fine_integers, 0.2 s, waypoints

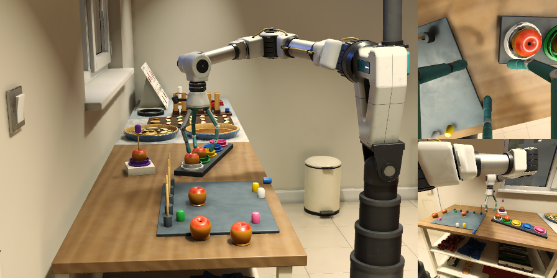R 548 -319 917, 0 -1 -100, -73 -68 0, 74, tips 0 -44 200, 38 21 200, -37 22 200. Base. Camera 571 1597 1379, -3 -98 -22, -100 3 -1
54836,-31934,91729,28785,-12474,104,7394,0,-4351,19958,3755,2134,19992,-3746,2193,19957,0,0,0

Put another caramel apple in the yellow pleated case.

55245,-19742,91704,28779,-12469,-1,7401,0,-4284,19959,3740,2143,19995,-3723,2169,19960,-3,32,2
